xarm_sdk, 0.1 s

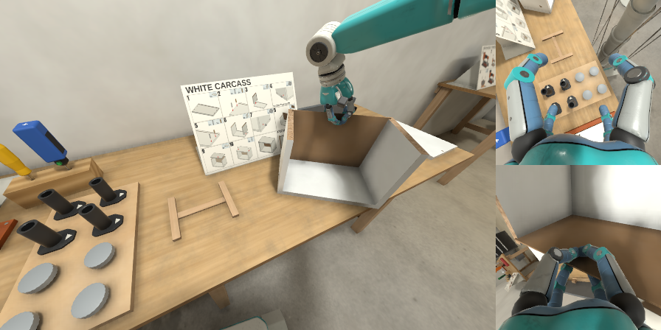R 533 -416 191, -14 -47 -87, 91 28 -30, 1, tips 0 -5 122, 6 0 122, 0 10 121, -9 0 122. L 401 338 360, -15 -62 -77, -82 -36 45, 110, tips 0 61 123, 62 0 123, 0 -62 123, -62 0 123. Base. Head -15 42. Camera 157 -22 426, 72 -19 -67, -26 -97 0
right.set_servo_cartesian([532.7, -416.2, 191.2, -160.9, 22.9, 114.5])
right.set_gripper_position(7)
right.move_thumb(0.0, -4.8, 121.7)
right.move_index(6.0, 0.0, 121.7)
right.move_middle(0.0, 9.6, 121.2)
right.move_ring(-9.3, 0.0, 121.6)
left.set_servo_cartesian([401.5, 338.3, 359.5, 149.5, -27.0, -51.2])
left.set_gripper_position(741)
left.move_thumb(0.0, 61.3, 122.7)
left.move_index(61.9, 0.0, 123.0)
left.move_middle(0.0, -62.0, 123.3)
left.move_ring(-62.2, 0.0, 123.4)
base.move(0.0, 0.0, 0.0)
head.move(-15.0, 42.0)

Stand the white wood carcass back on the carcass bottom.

right.set_servo_cartesian([532.7, -415.9, 190.7, -160.7, 23.0, 114.7])
right.set_gripper_position(23)
right.move_thumb(0.0, -6.8, 121.7)
right.move_index(8.0, 0.0, 121.7)
right.move_middle(0.0, 11.6, 121.2)
right.move_ring(-11.4, 0.0, 121.6)
left.set_servo_cartesian([401.3, 338.3, 359.5, 149.5, -27.0, -51.2])
left.set_gripper_position(740)
left.move_thumb(0.0, 61.8, 122.7)
left.move_index(62.2, 0.0, 123.0)
left.move_middle(0.0, -61.9, 123.3)
left.move_ring(-62.4, 0.0, 123.3)
head.move(-14.8, 42.0)
